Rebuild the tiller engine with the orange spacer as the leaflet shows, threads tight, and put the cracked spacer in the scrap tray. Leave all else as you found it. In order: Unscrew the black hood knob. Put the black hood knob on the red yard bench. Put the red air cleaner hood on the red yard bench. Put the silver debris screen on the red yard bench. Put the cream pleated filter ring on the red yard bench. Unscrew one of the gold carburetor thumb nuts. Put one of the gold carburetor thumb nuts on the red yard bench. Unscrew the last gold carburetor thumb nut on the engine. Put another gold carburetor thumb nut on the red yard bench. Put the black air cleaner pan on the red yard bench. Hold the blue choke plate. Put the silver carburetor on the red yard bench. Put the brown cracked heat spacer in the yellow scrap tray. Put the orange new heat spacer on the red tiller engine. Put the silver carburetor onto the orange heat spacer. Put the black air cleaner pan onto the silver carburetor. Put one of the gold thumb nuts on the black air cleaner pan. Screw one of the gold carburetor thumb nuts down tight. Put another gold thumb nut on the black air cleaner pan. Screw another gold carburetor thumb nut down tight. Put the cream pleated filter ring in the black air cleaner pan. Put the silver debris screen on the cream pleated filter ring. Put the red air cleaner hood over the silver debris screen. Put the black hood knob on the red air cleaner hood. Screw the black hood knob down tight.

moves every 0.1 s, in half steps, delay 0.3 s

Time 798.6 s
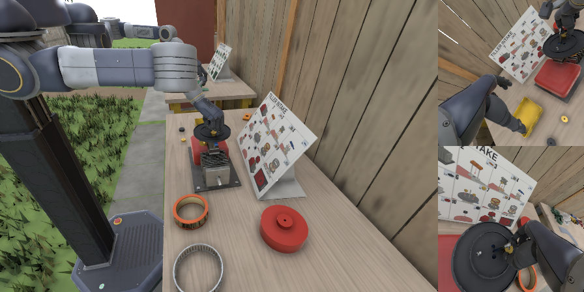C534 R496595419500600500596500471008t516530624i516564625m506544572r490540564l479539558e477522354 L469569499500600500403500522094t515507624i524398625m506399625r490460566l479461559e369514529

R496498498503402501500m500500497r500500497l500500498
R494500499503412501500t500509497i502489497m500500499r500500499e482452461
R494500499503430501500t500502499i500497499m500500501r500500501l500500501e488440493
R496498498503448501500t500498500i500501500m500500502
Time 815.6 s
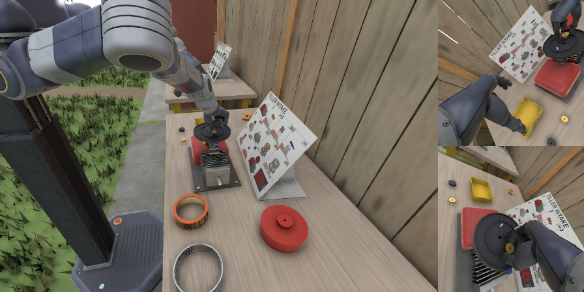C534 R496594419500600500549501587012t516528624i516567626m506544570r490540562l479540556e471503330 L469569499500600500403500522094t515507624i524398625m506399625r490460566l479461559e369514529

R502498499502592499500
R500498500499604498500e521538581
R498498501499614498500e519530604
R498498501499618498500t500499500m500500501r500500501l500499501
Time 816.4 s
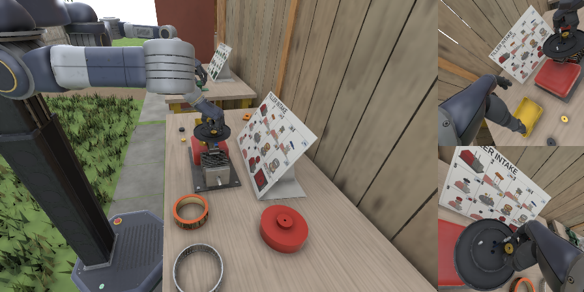C534 R496594419500600501598500480014t515526624i516568626m506543571r490540563l479540556e477521349 L469569499500600500403500522094t515507624i524398625m506399625r490460566l479461559e369514529

R496500498500452500500t500508497i501491497m500500498r500500498l500500499
R498500497500412500500t501512496i502486495m500500497r500500497l501500497e504472433
R498498497500392500500t500513496i502485495m500500497e500462412
R496498498500384500500t501515496i503484495m500500497r500500497l501501497e493464400
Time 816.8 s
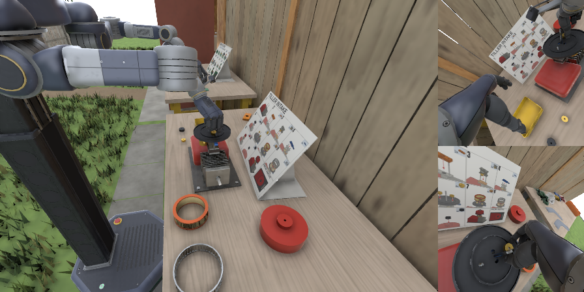C534 R496594419500600500578500437010t515529625i515565626m507543574r490540566l479539559e476523361 L469569499500600500403500522094t515507624i524398625m506399625r490460566l479461559e369514529

R496498498500384500500m500500497r499500497
R496498498503392501500m500500497l500500498e480474413
R494500499503402501500t500514496m500500497r500500497l500500498
R494498499501416502500e484454468
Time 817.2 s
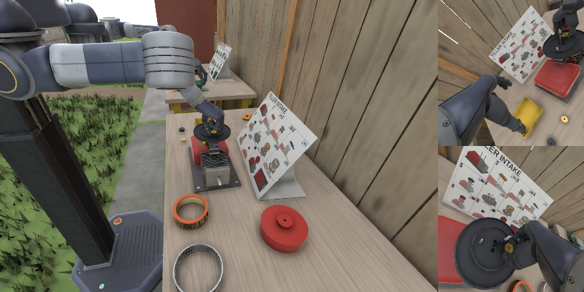C534 R496595419500600499600500508008t516530624i515563625m507544571r491540563l479539556e476516343 L469569499500600500403500522094t515507624i524398625m506399625r490460566l479461559e369514529

R496498498501436502500m500500497r500501497l500501498e488452493
R496498498503450501500
R497498499503460501500t502512496m500500497r500501498l500501498
R497498499503478501500e501504497
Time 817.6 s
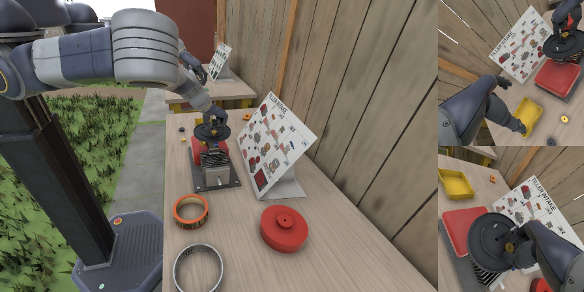C534 R496595419500600499568501574007t515532624i516565625m507544567r490540559l479540554e472509329 L469569499500600500403500522094t515507624i524398625m506399625r490460566l479461559e369514529

hold
Ri502484495m500501499r499501499l500501499
hold
Rt501508498i501489497r500501500
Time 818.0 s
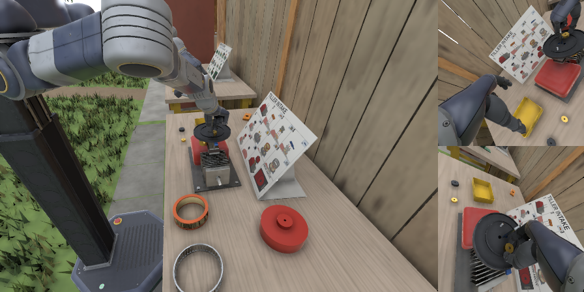C534 R496594419500600500544500590007t515531624i516564625m507544564r490541557l478541551e471505328 L469569499500600500403500522094t515507624i524398625m506399625r490460566l479461559e369514529

R496498498500504500500t500502500i500498500m500499500r501500500l500499500
R496498498498512501500t500499500i500501500m500499501r501499501
R496500498498528501500t501498500i501502500l500499501e503508505
R496500498500540500500t501496500i501503500e505532492
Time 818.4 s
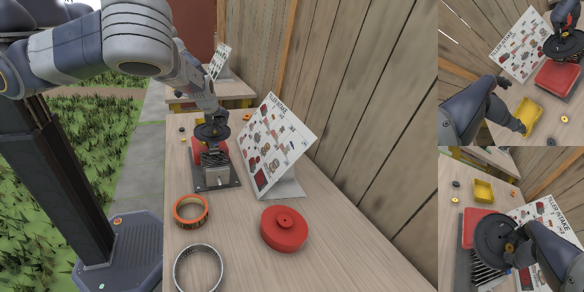C534 R496594419500600500544500590008t515531624i515564625m507545563r490542556l478542551e471505328 L469569499500600500403500522094t515507624i524398625m506399625r490460566l479461559e369514529

R499500498500556500500e508550495
R501498497500576500500
R500498500500590500500
R500498500499604498500e522534579
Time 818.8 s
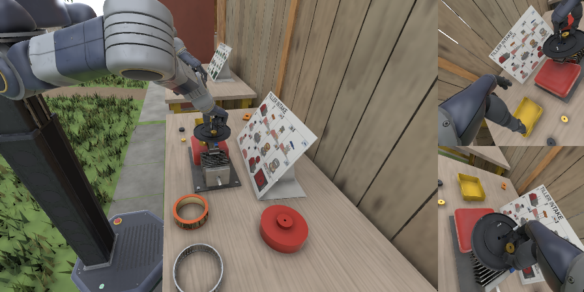C534 R495595419500600500564501577013t515528624i516568626m507544564r491541557l478541551e471507328 L469569499500600500403500522094t515507624i524398625m506399625r490460566l479461559e369514529

R500500500499614498500t500499500m500500503r500499502l501500501e520528601
R498500501499618498500m500500506r499499504l501499503
R496500500497616499500t500503500i499495499m499500510r499499508l501498508e505524611
R496498498498602501500t500504500i499494499e497512592
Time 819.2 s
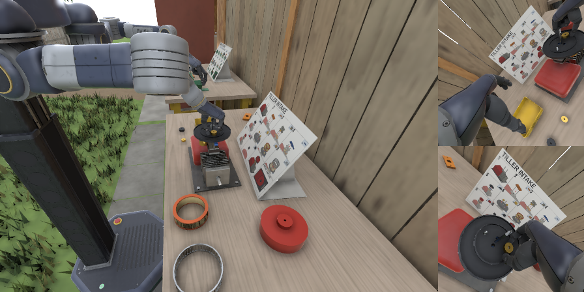C534 R496594419499600501599501516015t515526624i516569626m507544564r491541557l478541552e475517337 L469569499500600500403500522094t515507624i524398625m506399625r490460566l479461559e369514529

R496498498498578501500l500500504
R496500498498520501500
R496500498498458501500t501508498i501491498m500500498r500501499l500501499e504484473
R498500497500414500500t501514496i502485495m500500497r500500497l501500497
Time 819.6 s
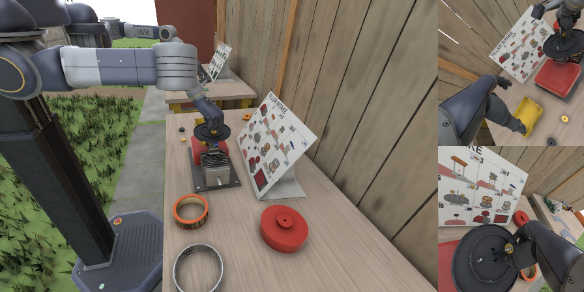C534 R496594419500600501580500440011t515528624i515565625m506543574r490540565l479539559e476522358 L469569499500600500403500522094t515507624i524398625m506399625r490460566l479461559e369514529

R498500497500392500500t501515496i503484495m500500497r500500497l501500497e501466413
R498498497500384500500t501515496i503484495m500500497r500500497e494464394
R496500498501382502500t500515495m500500497r500500497l501500498e485468395
R496500498501392502500m500500497l500500498
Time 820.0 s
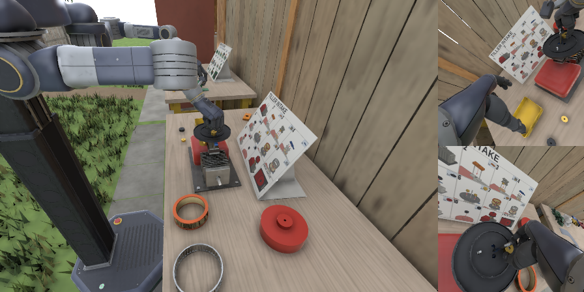C534 R496594419500600500596500473008t516531624i515564625m506544572r490540564l479539557e477521354 L469569499500600500403500522094t515507624i524398625m506399625r490460566l479461559e369514529

R496500498503402501500m500500497r500500497l500500498e479470435
R496500498503414501500t500508498i501490497m500500499r500500499e483452466
R496500498503434501500t500501500i500498500m500500501r500500501l500500501e488446496
R496500498501450502500t500498500i500501500m500500502
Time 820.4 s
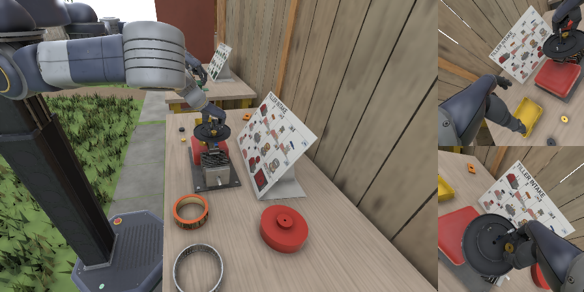C534 R496595419500600499584501554007t516532624i516564625m506544568r490540560l479539555e474514333 L469569499500600500403500522094t515507624i524398625m506399625r490460566l479461559e369514529

R497498499501462502500t501497500i501502500e497484502
R499498498502494499500t501496500i501502499e499496503
R501500497500528500500e504512502
R497500499500542500500i500501500e507528500
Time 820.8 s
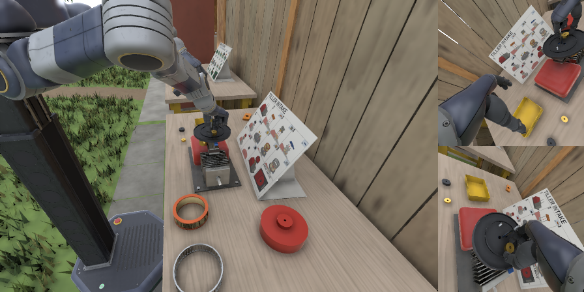C534 R495595419500600499550501587010t515531624i515567626m506544569r490540561l479539555e471503330 L469569499500600500403500522094t515507624i524398625m506399625r490460566l479461559e369514529

R497498499500560500500t500499500m500500501r500500501l501500501e511558495
R499498498500580500500t499498500i499500500m500500503r500500502l500500502
R502498499501596497500t499498501i499500500m500500502r500501503
R500498500499606498500m500500502r500500502l500500502e521534589
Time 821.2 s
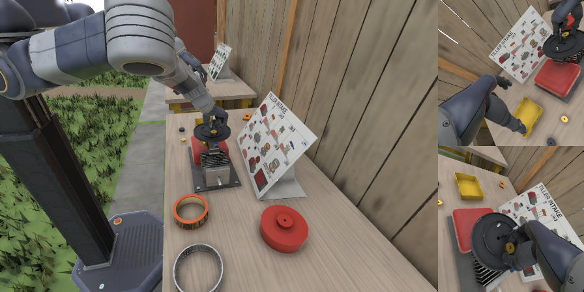C534 R495595419499600499566501575014t516527624i516569625m506544569r490540561l479539555e472505330 L469569499500600500403500522094t515507624i524398625m506399625r490460566l479461559e369514529

R500498500499614498500m500500502r500500502
R499498498499618498500t500499500m500500502r500500502l500500502e509532613
R496500498498614501500t500506500i500496500m500500502e499518610
R494500499498596501500
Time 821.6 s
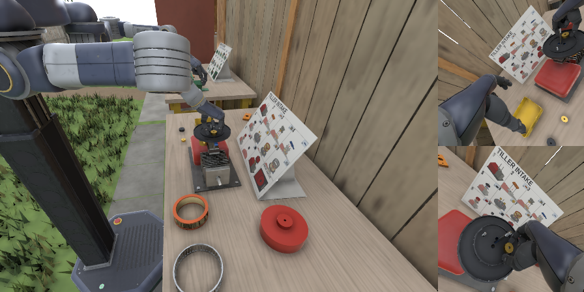C534 R496594419499600501600501510016t515525625i515569625m506543572r490540564l479539558e475517339 L469569499500600500403500522094t515507624i524398625m506399625r490460566l479461559e369514529

R496498498497562499500i500496500
R498500497498500501500t500501500i500499500e500496507
R498500497500444500500t501506498i501494498m500500499r500500499l501500499e504474462
R498498497500408500500t501513496i502487496m500500497r500500497l501500497
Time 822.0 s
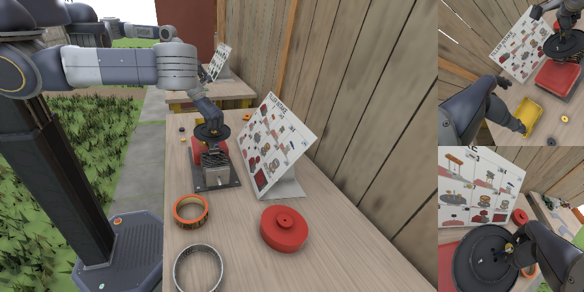C534 R496594419500600501578500438010t515530625i515566625m506543574r490540566l478539559e476522359 L469569499500600500403500522094t515507624i524398625m506399625r490460566l479461559e369514529

R498498497500388500500t501516494i502484495e499468403
R498498497500382500500t500515495m500500497r500500497l501500497e491466394
R498498497500384500500t500515495m500500497r500500497e483470397
R499498498500394500500m500500497r500500497l500500498
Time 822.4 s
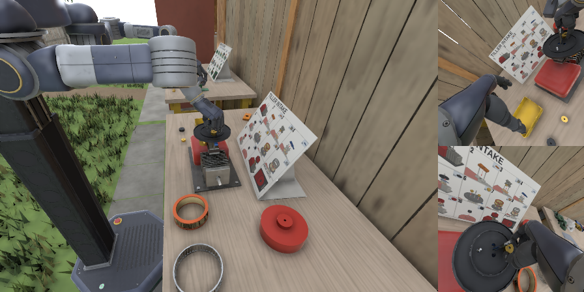C534 R496595419500600500598500479007t516531624i516565625m506543572r490540564l479539557e477519353 L469569499500600500403500522094t515507624i524398625m506399625r490460566l479461559e369514529

R496498498501404502500m500500497r500500497l500500498e480462444
R496498498503420501500m500500497l500500498e484448475
R496498498503440501500t500514496m500500497r500501498l500501498
R497498499503450501500
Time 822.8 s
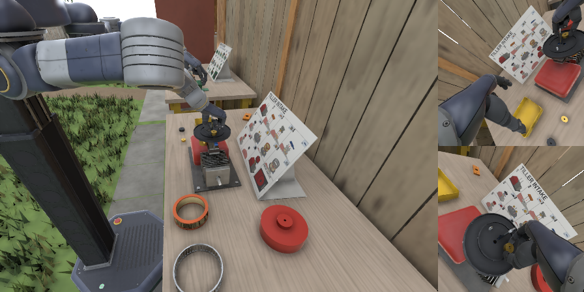C534 R496595419500600499581501558007t516532624i515565625m507543568r490540560l479539555e474513333 L469569499500600500403500522094t515507624i524398625m506399625r490460566l479461559e369514529

R499498498503462501500i503484495m500501498r499501498l500501499
R499496498e500502496
R497498499500496500500
R497498499m500501499r500502499l500501499
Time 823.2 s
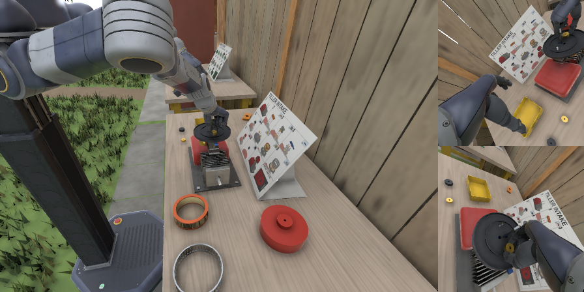C534 R496595419500600500548500588007t515532624i515565625m507543565r491541558l479540552e471504329 L469569499500600500403500522094t515507624i524398625m506399625r490460566l479461559e369514529

hold
Rt500508498i501491498r500501500
R497498499500504500500t500501500i500499500m500499501r500499500l500499501
R496498498500514500500t500499500i500501500
R496498498500530500500t500498500i500503500r500499500e502508499
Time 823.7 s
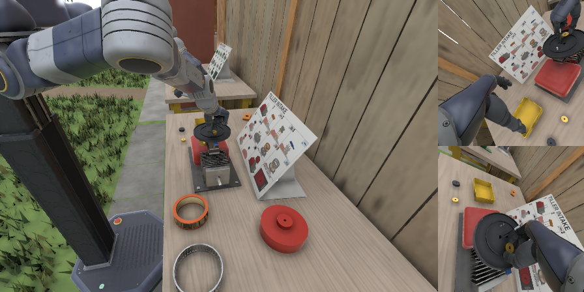C534 R496594419500600500544500590008t515532624i516565625m507545563r490542556l478542551e471504329 L469569499500600500403500522094t515507624i524398625m506399625r490460566l479461559e369514529

R497500499500540500500t500497500i500503500e506534494
R499500498500556500500e509552496
R501498497500578500500t500496500i500500499m500500502r500499502l501500502
R499498498500592500500i500499500m500500506
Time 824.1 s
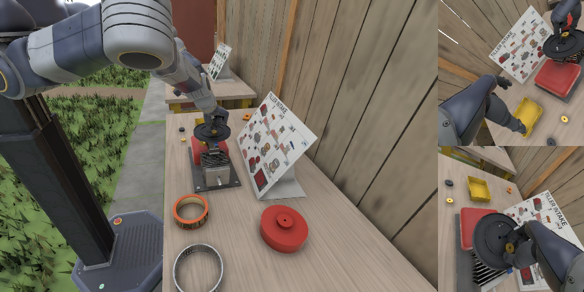C534 R495594419500600500554501584011t515530624i515567625m507544564r490541557l478541552e471504329 L469569499500600500403500522094t515507624i524398625m506399625r490460566l479461559e369514529

R500498500499604498500r500499505e521530581
R498500501499614498500i500501501m500500506l500500502
R497500499499618498500m500499504r500499503e511530614
R496500498497616499500t501504500i500496500m500500504r500500505l500499505e503518608
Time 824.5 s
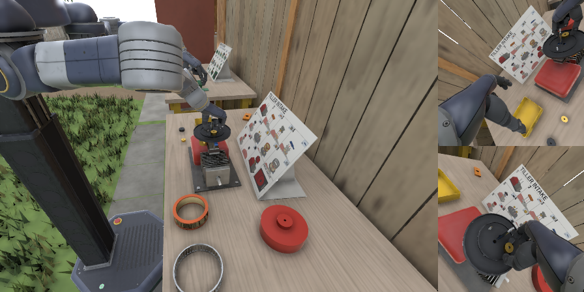C534 R496594419499600500590501544015t515526624i515568625m507544567r490540558l478541553e474515333 L469569499500600500403500522094t515507624i524398625m506399625r490460566l479461559e369514529

R496498498498600501500t501505500i500494500r500501504e497516595
R494500499498572501500
R495500496498512501500t500503499i500496499
R498500497498452501500t501508498i501491497m500500498r500500498l501500499e503484472
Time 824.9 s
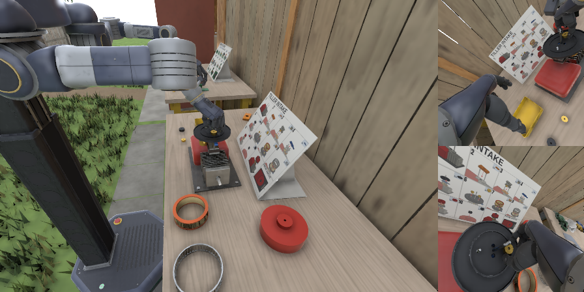C534 R496594419500600501591500460015t515526624i516568626m507543573r490539563l478540556e477520355 L469569499500600500403500522094t515507624i524398625m506399625r490460566l479461559e369514529

R498500497500412500500t501514496i502484495m500500497r500500497l501500497
R498498497500392500500t501516495i503484494m500500497r500500497e500466412
R496498498501384502500m500500497r500500497l501500498e492464396
R496498498501384502500i503484495m500500497r500500497l500500498e484468398
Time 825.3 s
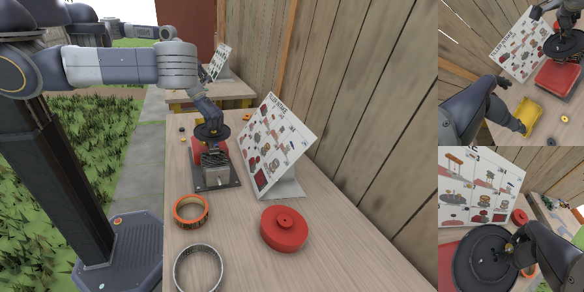C534 R496594419500600500586500448009t516530624i515564625m507544574r490540566l479540559e476521358 L469569499500600500403500522094t515507624i524398625m506399625r490460566l479461559e369514529

R496498498502392499500t500515496i502484495m500500497r500500497l500500498
R494500499503402501500i502483495m500500497r500500497l500500498e480468439
R494500499501416502500t500508498i501490497m500500499r500500499e483450470
R496500498501438502500t501500500i501499500m500500502r500500501l500500501e488444496
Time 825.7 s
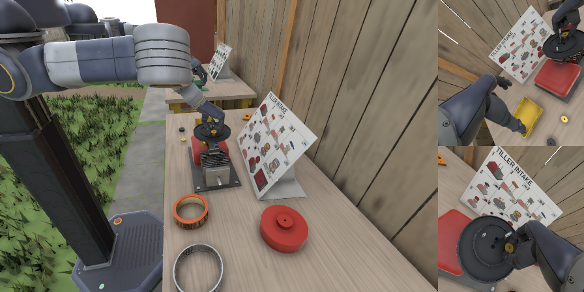C534 R496594419499600499596501530008t516531624i516564625m507544570r490540562l479540556e475514338 L469569499500600500403500522094t515507624i524398625m506399625r490460566l479461559e369514529

R497500499503452501500t501498500i501500500m500500502
R497498499503462501500t501496500i501501500e497486502
R499498498500494500500t500497500i500501500r500500501e499492503
R499498498500526500500i500501499e503508501
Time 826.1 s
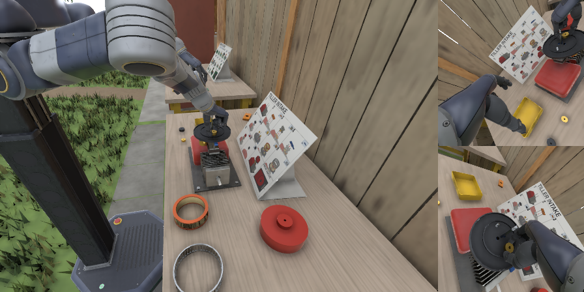C534 R496594419500600499560501580008t516532624i516566626m507544568r491540560l479540554e471504330 L469569499500600500403500522094t515507624i524398625m506399625r490460566l479461559e369514529

R497498499500540500500t500499500
R499500498500558500500e511554495
R500500500500578500500
R501498497501594497500
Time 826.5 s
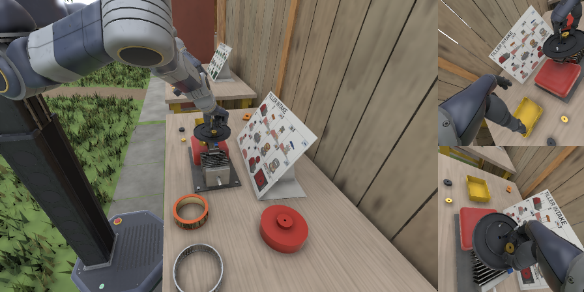C534 R495594419500600499555501584013t516528624i516568626m507544569r491540561l479540555e471503330 L469569499500600500403500522094t515507624i524398625m506399625r490460566l479461559e369514529

R499498498499606498500e521536577
R498498501499614498500
R498500501499618498500t499498500m500500502r500500502l500500502e511530609
R496500498498614501500t499503501i499498501m499499505r499500505l500499504e502520610
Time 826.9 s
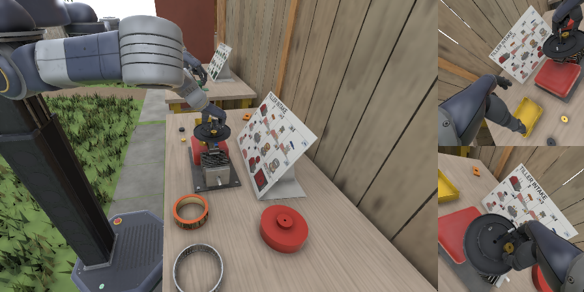C534 R496594419499600500591501542013t516528624i516568625m507544569r491540561l479540555e474513334 L469569499500600500403500522094t515507624i524398625m506399625r490460566l479461559e369514529

R496498498498598501500
R496500498497568499500i499496500e495516558
R497502495498506501500t500502499
R498498497498448501500t500507498i501492498m500501499r500501499l501501499
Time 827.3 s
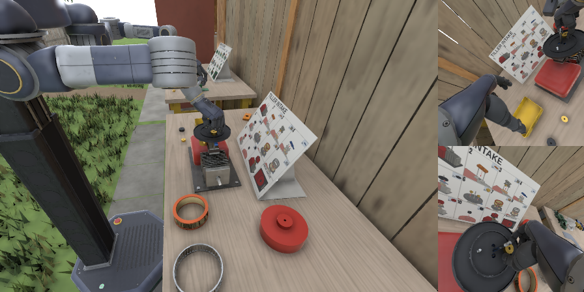C534 R496594419500600501591501458013t516527624i516568625m507544572r490540564l478539557e477520355 L469569499500600500403500522094t515507624i524398625m506399625r490460566l479461559e369514529

R500498496500410500500t501513496i502486496m500500497r500500497l501501497e503466431
R498498497500390500500t501516495i503484495m500500497
R498498497500384500500i502485495m500500497r500500497l501500497e492464396
R499498498501384502500t500517495i502484495m500500497r500500497
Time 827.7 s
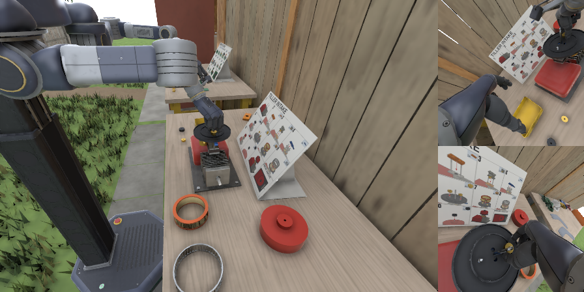C534 R496594419500600500586500450009t516530624i515565625m506543573r490540566l479539559e476520358 L469569499500600500403500522094t515507624i524398625m506399625r490460566l479461559e369514529

R497498499503394501500m500500497r500500497l500500498e481474415
R496498498503404501500m500500497r500500497l500500498e480464439
R496498498501418502500e484452475
R496498498503438501500t500513496i502485495m500500497r500501497l500501498
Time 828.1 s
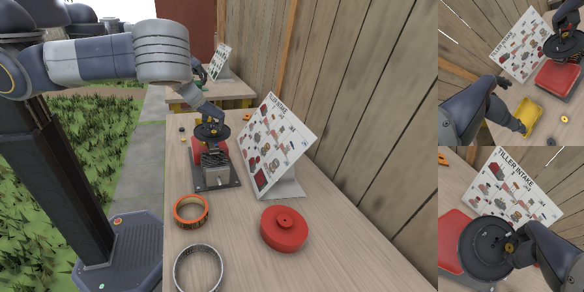C534 R496594419499600499595501532007t516531624i515564625m506543569r490540562l479540555e475513338 L469569499500600500403500522094t515507624i524398625m506399625r490460566l479461559e369514528

R497498499503452501500t500511497i502486496m500500497e493476497
R499498498502462499500t501509497i502488496l500501498
R499498498502478499500i502489497m500501498r500501499l500501499e500504496
Ri502489497l500501499
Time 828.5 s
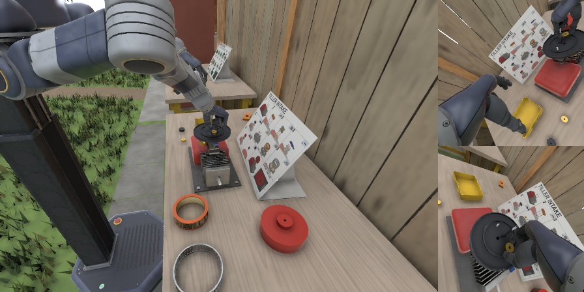C534 R495594419500600499559501581007t515532624i515565625m506543566r490540559l478540553e471504330 L469569499500600500403500522094t515507624i524398625m506399625r490460566l479461559e369514529

Rt502513496i502486496m500501499r500501499
Rt502516495i502484495r500501499
Rt501510497i501489497
R499498498500504500500t500502500i500498500r500500501
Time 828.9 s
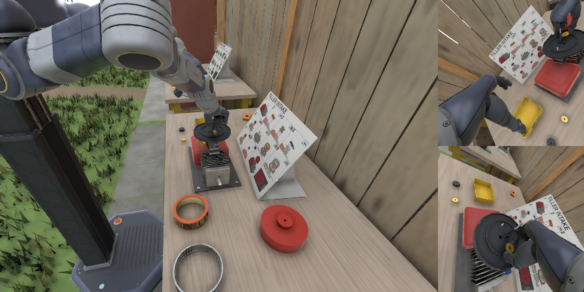C534 R496594419500600500544500590008t515531624i515565625m506544563r490541557l478541551e471503329 L469569499500600500403500522094t515507624i524398625m506399625r490460566l479461559e369514529

R499498498500510500500t500499500i500501500r500499501
R496500498500524500500t500497500i500502500e503502508
R496500498500538500500t500497500i500503500e505526497
R497500499500550500500t500497500e508544495
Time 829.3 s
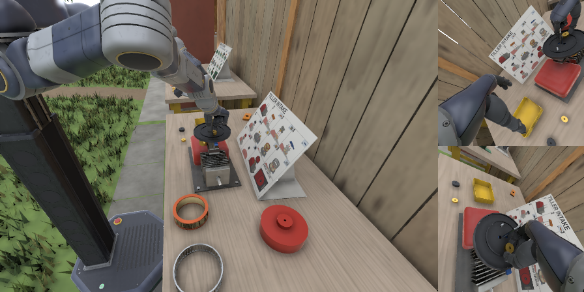C534 R496594419500600500545500589009t515531624i515565625m506545563r490542556l478542551e471503329 L469569499500600500403500522094t515507624i524398625m506399625r490460566l479461559e369514529

R499498498500570500500t500497500m500500501l500500501
R499498498499588498500t500497500m500499505r500499504l500499501
R500498500499602498500m500499506l501497503e522538571
R498498501500612500500m500499505r500500504l501498503e520530594
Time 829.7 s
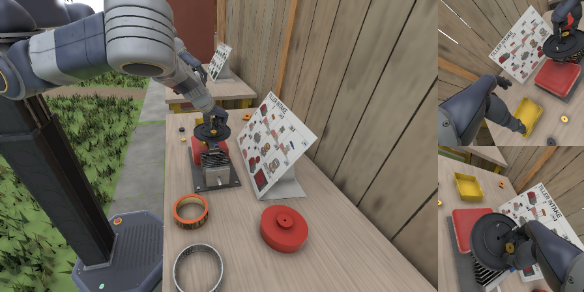C534 R495594419499600500567501575014t514528624i515568626m506545563r490541557l478542551e472507329 L469569499500600500403500522094t515507624i524398625m506399625r490460566l479461559e369514529

R498500501499616498500t501499500m500500505r500501503l501498503
R497500499497618499500t501501500i500497500m500500506r500500505l500500506e505530608
R496500498498606501500t500505500i500494500e498520596
R496498498498584501500t500504500
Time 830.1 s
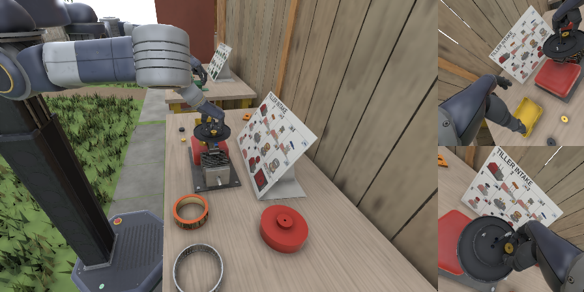C534 R496594419499600501600501509016t514525624i515569626m506543568r490540561l478539554e476515342 L469569499500600500403500522094t515507624i524398625m506399625r490460566l479461559e369514529

R496500498498532501500t500504500
R496500498500468500500t501503499i501494498e501484487
R498498497500422500500t501509497i502488496m500500497r500500497l501500498
R498498497500396500500t501515495i503482494e501464421
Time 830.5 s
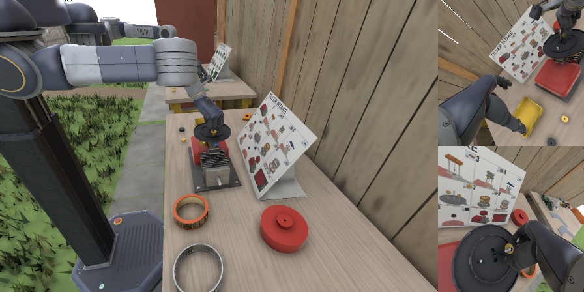C534 R496594419500600501577500437011t515528624i515565626m506543574r490540566l478539560e476521361 L469569499500600500403500522094t515507624i524398625m506399625r490460566l479461559e369514529

R497496499500384500500m500500497r500500497l501500497
R496494498500382500500t496515496m500500497r500500497e487468394
R495492496503392501500t495514496m500500497l501500497
R495492496503402501500t494513496m500500497r500500497e478470426
